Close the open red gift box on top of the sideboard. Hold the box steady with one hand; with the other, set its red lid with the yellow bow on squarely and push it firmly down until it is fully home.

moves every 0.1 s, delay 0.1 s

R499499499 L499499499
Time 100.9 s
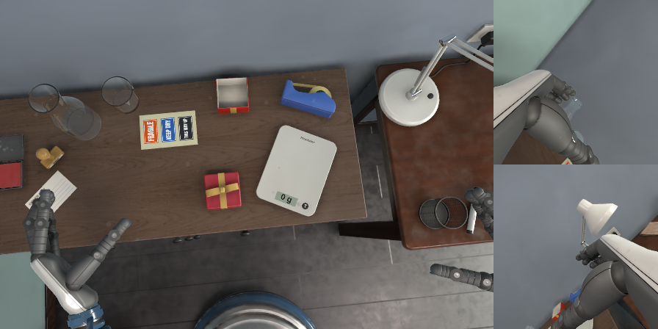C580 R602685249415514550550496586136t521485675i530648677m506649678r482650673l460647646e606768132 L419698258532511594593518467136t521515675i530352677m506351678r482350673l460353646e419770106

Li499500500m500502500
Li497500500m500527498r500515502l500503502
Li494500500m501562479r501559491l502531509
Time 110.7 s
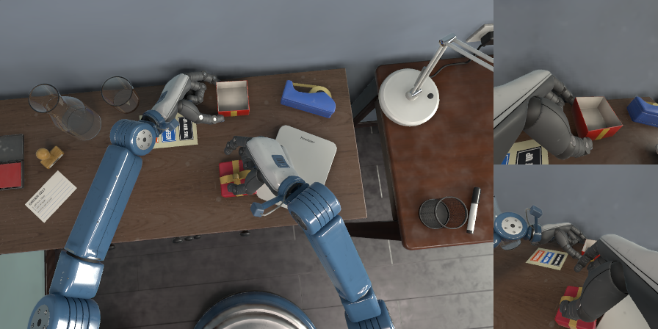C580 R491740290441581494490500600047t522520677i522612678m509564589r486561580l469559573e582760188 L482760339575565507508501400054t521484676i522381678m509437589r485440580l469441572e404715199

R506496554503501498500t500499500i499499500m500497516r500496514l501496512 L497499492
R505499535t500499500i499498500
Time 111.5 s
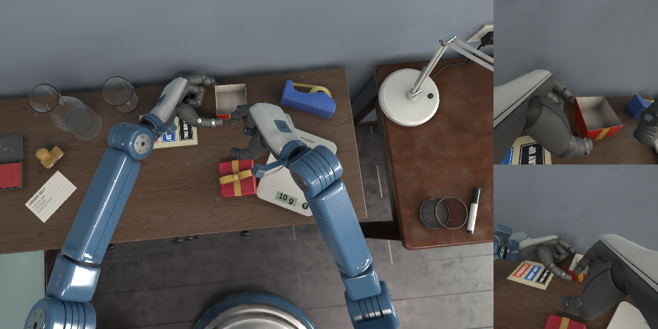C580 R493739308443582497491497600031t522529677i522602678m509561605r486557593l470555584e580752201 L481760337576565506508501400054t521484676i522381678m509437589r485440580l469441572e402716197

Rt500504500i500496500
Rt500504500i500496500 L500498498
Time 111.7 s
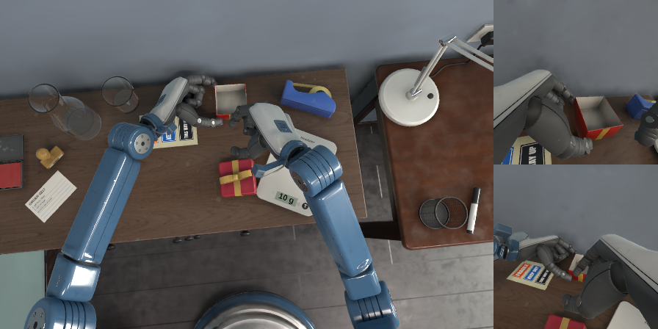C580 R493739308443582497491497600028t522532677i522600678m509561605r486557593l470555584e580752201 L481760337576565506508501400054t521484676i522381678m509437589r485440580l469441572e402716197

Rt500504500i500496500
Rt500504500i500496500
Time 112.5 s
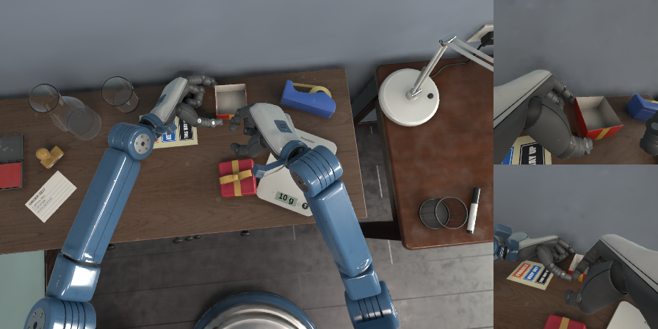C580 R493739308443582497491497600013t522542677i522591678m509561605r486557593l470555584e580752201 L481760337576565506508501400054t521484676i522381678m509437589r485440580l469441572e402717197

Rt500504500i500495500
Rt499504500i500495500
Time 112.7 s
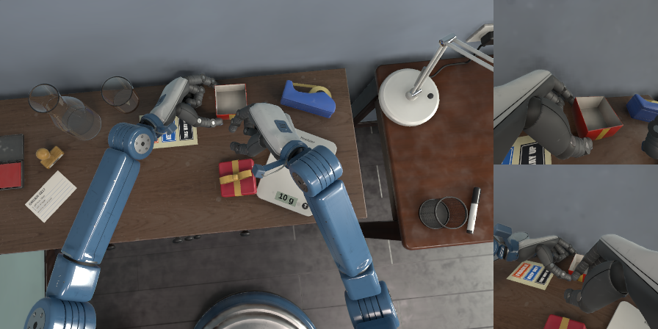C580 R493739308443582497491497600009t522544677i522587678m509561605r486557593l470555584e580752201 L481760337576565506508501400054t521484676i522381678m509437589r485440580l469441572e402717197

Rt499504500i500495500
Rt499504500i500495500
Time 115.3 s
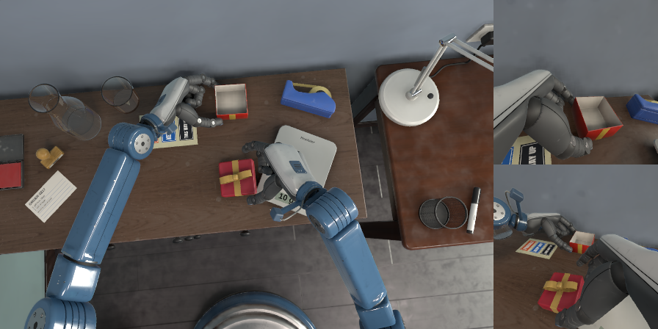C580 R502749285444582494490501599078t521499677i521634679m509562605r486557593l470555584e591761181 L481760337576565506508501400054t521484676i522381678m509437589r485440580l469441572e402716197

hold
R500500498
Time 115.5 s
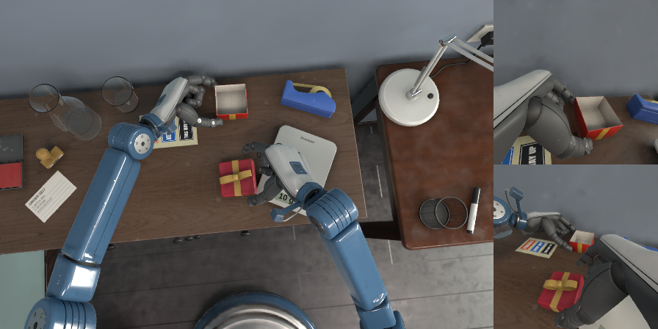C580 R502749285444582494490501599078t521499677i521634679m509562605r486557593l470555584e591762181 L481760337576565506508501400054t521484676i522381678m509437589r485440580l469441572e402716197

hold
hold
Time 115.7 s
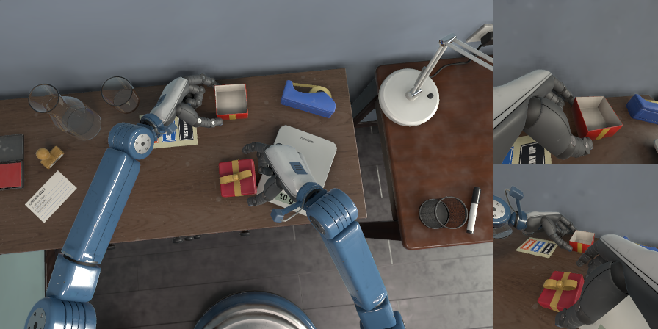C580 R503749285444582494490501599078t521499677i521634679m509562605r486557593l470555584e592762181 L481760337576565506508501400054t521484676i522381678m509437589r485440580l469441572e402716197

hold
R499501499
R498505499500500499500
R496511498
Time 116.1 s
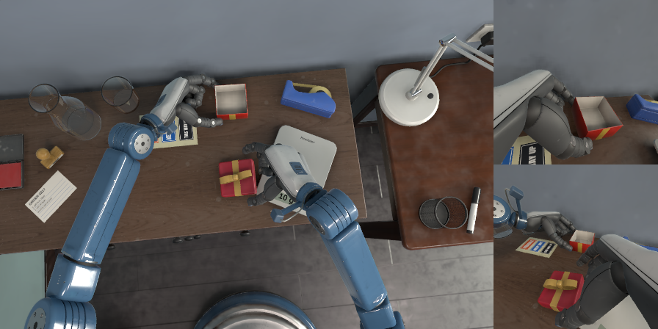C580 R502750285444582494490501599078t521499677i521634679m509562605r486557593l470555584e592762180 L481760337576565506508501400054t521484676i522381678m509437589r485440580l469441572e402717197

R494515498i500501500
R494515498501500500500t500504500i500498500
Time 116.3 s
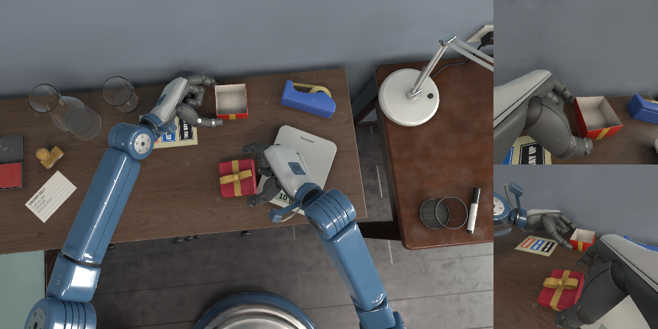C580 R502752285444583493490501599078t521499677i521634679m509562605r486557593l470555584e591762180 L481760337576565506508501400054t521484676i522381678m509437589r485440580l469441572e402716197

R495512499
R496508499501500499500t500504500
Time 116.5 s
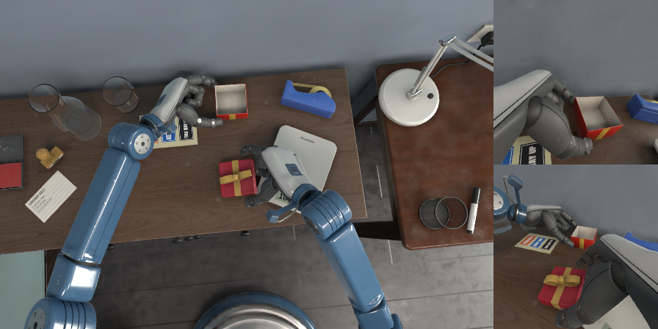C580 R501755284444583493489501599077t521499677i521634679m509562605r486557593l470555584e591763178 L481760337576565506508501400054t521484676i522381678m509437589r485440580l469441572e402717197

R497505499t500504500i500498500
R498502498
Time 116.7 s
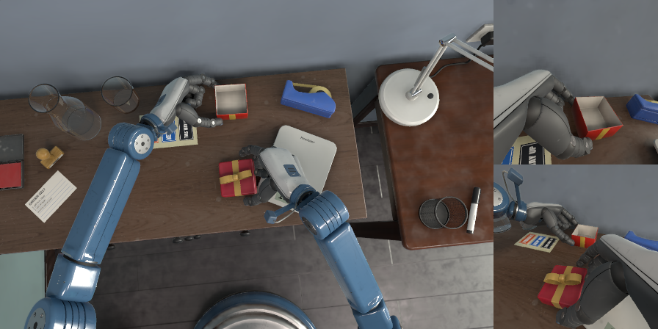C580 R500757284445583494489500599073t521503677i521632679m509562605r486557593l470555584e591763177 L481760337576565506508501400054t521484676i522381678m509437589r485440580l469441572e402716197

Ri500498500
Ri500498500
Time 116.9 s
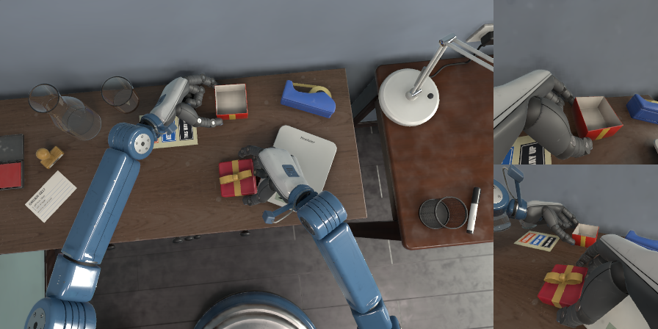C580 R500758284445583494489500599070t521505677i521630679m509562605r486557593l470555584e590763177 L481760337576565506508501400054t521484676i522381678m509437589r485440580l469441572e402716197

Rt500502500
Rt500504500i500498500
hold
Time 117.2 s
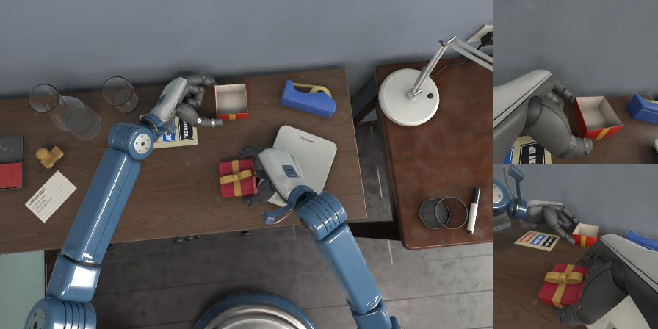C580 R499758284445583494489500599068t521506677i521629679m509562605r486557593l470555584e590764177 L481760337576565506508501400054t521484676i522381678m509437589r485440580l469441572e402716197

Rt500503500i500498500
Rt500503500i500498500
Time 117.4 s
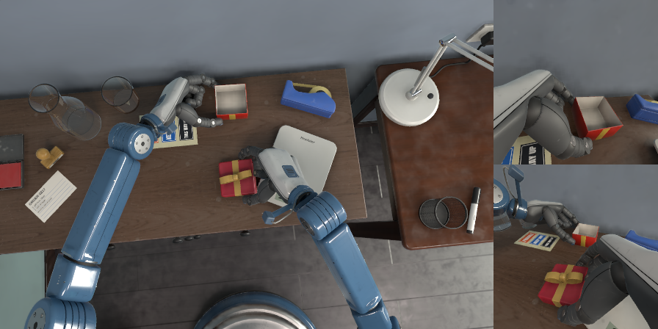C580 R499758284445583494489500599065t521509677i521628679m509562605r486557593l470555584e590764177 L481760337576565506508501400054t521484676i522381678m509437589r485440580l469441572e402716197

Rt500503500
Rt500503500i500498500
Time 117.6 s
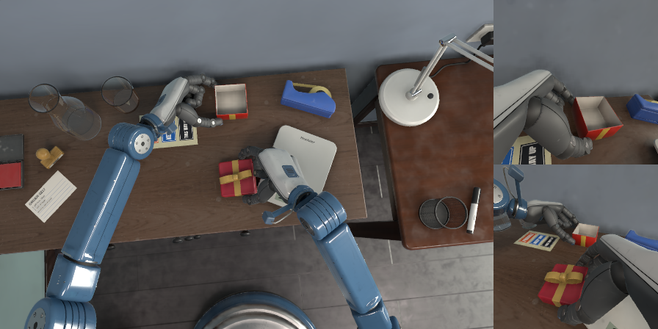C580 R499758284445583494489500599063t521510677i521627679m509562605r486557593l470555584e590764177 L481760337576565506508501400054t521484676i522381678m509437589r485440580l469441572e402717197

Rt500503500
Rt500499500i500502500
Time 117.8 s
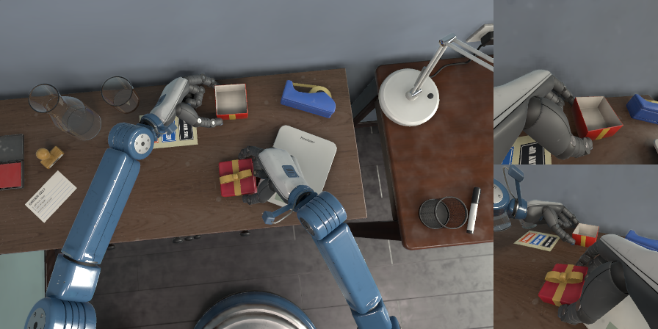C580 R499758284445583494489500599061t521511677i521626679m509562605r486557593l470555584e590764177 L481760337576565506508501400054t521484676i522381678m509437589r485440580l469441572e402717197

Rt500503500i500498500m500500499r500500499l501500499
Rt501507500i501494500m500500496r500500496l501501496
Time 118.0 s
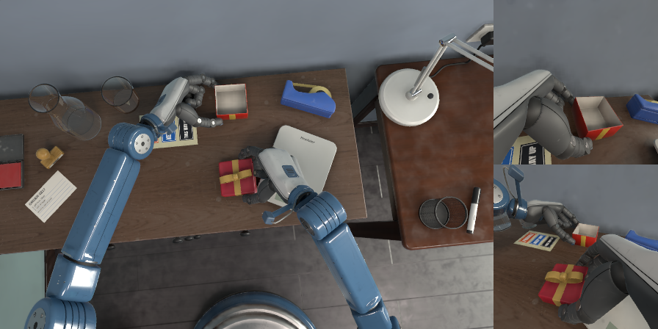C580 R499758284445583494489500599061t521511677i521626679m509562605r486557593l470555584e590764177 L481760337576565506508501400054t521484676i522381678m509437589r485440580l469441572e402717197

Rt501509500i501491500m500500495
Rm500500495r500500496l501501496
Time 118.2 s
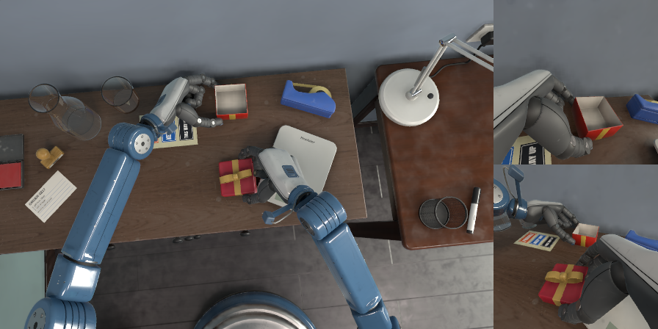C580 R499758284445583494489500599060t521512677i521625678m509562603r486557592l470556583e590764177 L481760337576565506508501400054t521484676i522381678m509437589r485440580l469441572e402717197

Rt500510499i500491500m500500495r500500496l501501497
Rm500500496r500501496l501501497 Lt501490500r500499499
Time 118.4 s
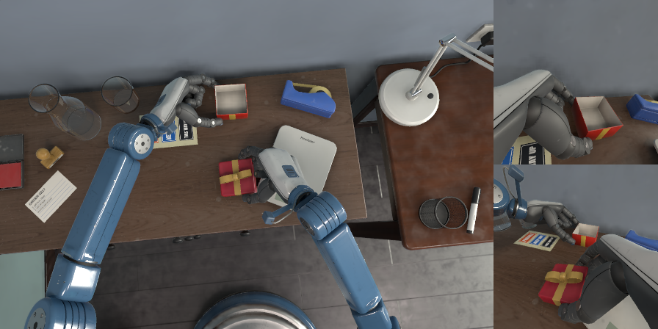C580 R499758284445583494489500599059t521513677i522624678m509562600r486557589l470556580e590764177 L481760337576565506508501400054t521484676i522381678m509437589r485440580l469441572e402717197

Rt500510499i500490500m500500496r500501496l500501497
Rm500500496r500501496l500501497
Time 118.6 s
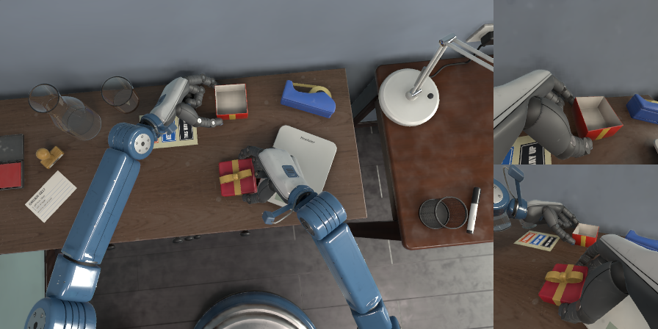C580 R499758284445583494489500599058t521514676i521624678m509562597r486557586l470557578e590764177 L481760337576565506508501400054t521484676i522381678m509437589r485440579l469441572e402717197

Rt501510500m500500496r500501496l500501497
R500496500m500501496r500501496l500501497
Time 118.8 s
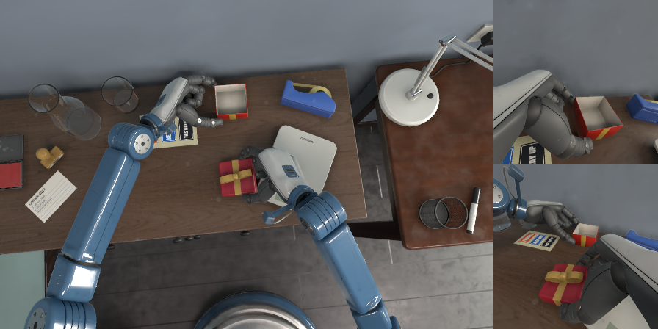C580 R499758284445583494489500599058t521514676i521624678m509562594r486558584l470558576e590764177 L481760337576565506508501400054t522484677i522381678m509437589r486439579l469441572e402717197

R500492501
R500484504i501491500m500502498r499502498l500501498
